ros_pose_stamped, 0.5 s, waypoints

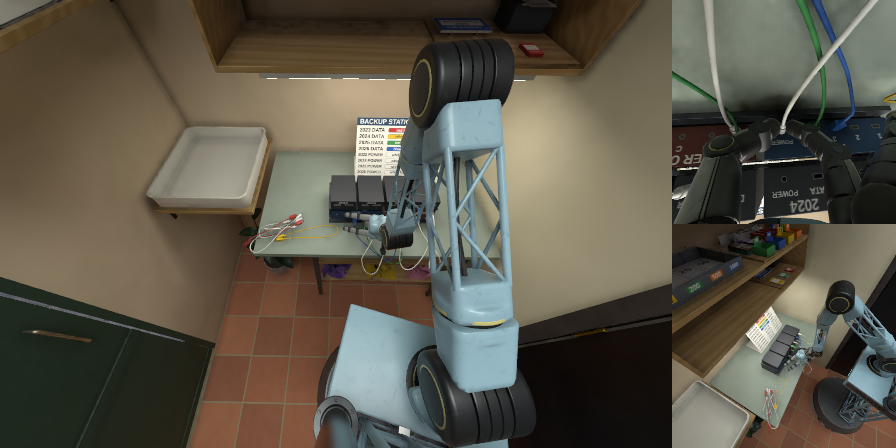R 604 223 46, 62 28 -73, -30 95 11, 4, tips 0 -17 175, 30 126 155, 0 11 178, -30 126 155. Base. Camera 8 223 899, 53 16 -83, 28 -96 0
pose: {position: {x: 0.6038, y: 0.2234, z: 0.0460}, orientation: {x: -0.121, y: 0.922, z: 0.105, w: 0.352}}
gripper: {position: 0.0044}
thumb: {thumb_x: 0.0000, thumb_y: -0.0166, thumb_z: 0.1748}
index: {index_x: 0.0303, index_y: 0.1261, index_z: 0.1553}
middle: {middle_x: 0.0000, middle_y: 0.0111, middle_z: 0.1776}
ring: {ring_x: -0.0303, ring_y: 0.1263, ring_z: 0.1555}
base: {forward: 0.0000, left: 0.0000, turn_left: 0.000}

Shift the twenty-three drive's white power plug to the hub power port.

pose: {position: {x: 0.6109, y: 0.2252, z: 0.0474}, orientation: {x: -0.117, y: 0.922, z: 0.103, w: 0.353}}
gripper: {position: 0.0000}
thumb: {thumb_x: 0.0000, thumb_y: 0.0127, thumb_z: 0.1588}
index: {index_x: 0.0303, index_y: 0.1264, index_z: 0.1550}
middle: {middle_x: 0.0000, middle_y: -0.0316, middle_z: 0.1482}
ring: {ring_x: -0.0303, ring_y: 0.1266, ring_z: 0.1556}
base: {forward: -0.0002, left: 0.0000, turn_left: 0.000}
